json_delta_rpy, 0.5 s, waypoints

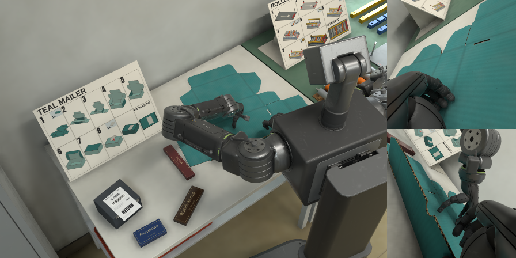R 378 -46 56, 32 11 -94, 76 57 32, 18, tips 13 18 90, 14 61 92, 5 36 62, -9 34 55, -18 33 50. L 521 28 14, 0 0 -100, -71 70 0, 58, tips 12 -4 105, 18 -75 105, 3 -74 104, -10 -75 102, -24 -76 91. Base. Camera -549 598 1391, 61 -22 -76, -39 -92 -5

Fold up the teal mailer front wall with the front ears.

{"right": {"position": {"x": 65.6, "y": 5.3, "z": -5.6}, "rotation": {"roll": 5.0, "pitch": 2.5, "yaw": -0.3}, "grip": 0.19, "thumb": {"thumb_x": 0.1, "thumb_y": 2.9, "thumb_z": -1.4}, "index": {"index_x": 0.0, "index_y": -0.1, "index_z": -0.1}, "middle": {"middle_x": 0.0, "middle_y": 0.1, "middle_z": -0.8}, "ring": {"ring_x": 0.0, "ring_y": 0.1, "ring_z": -0.3}, "little": {"little_x": 0.5, "little_y": 0.0, "little_z": -0.6}}, "left": {"position": {"x": -1.7, "y": 2.3, "z": -12.0}, "rotation": {"roll": 0.1, "pitch": 0.2, "yaw": 0.0}, "grip": 0.68, "thumb": {"thumb_x": 1.0, "thumb_y": -1.8, "thumb_z": 0.5}, "index": {"index_x": -0.1, "index_y": 1.1, "index_z": 0.2}, "middle": {"middle_x": 0.0, "middle_y": 0.7, "middle_z": 0.1}, "ring": {"ring_x": 0.0, "ring_y": 0.1, "ring_z": 0.0}}, "base": {"forward": 0.0, "left": -0.1, "turn_left": 0.0}}
